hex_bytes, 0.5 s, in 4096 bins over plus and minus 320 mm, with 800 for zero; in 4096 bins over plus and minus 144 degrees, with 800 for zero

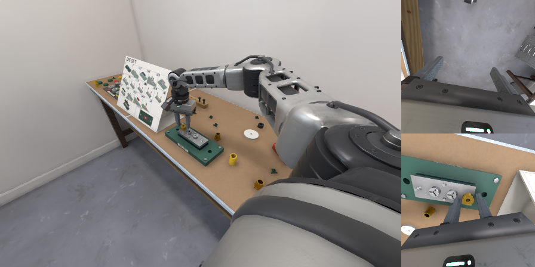R -78 405 542, 0 100 0, -94 0 35, 36. L -424 120 66, 0 100 0, -70 0 -72, 110. Base. Head -46 40. Camera 1263, 0 64 76, 100 0 0

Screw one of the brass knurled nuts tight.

8018017FF7FE7FE544AC8800800800800800800000800800800800800
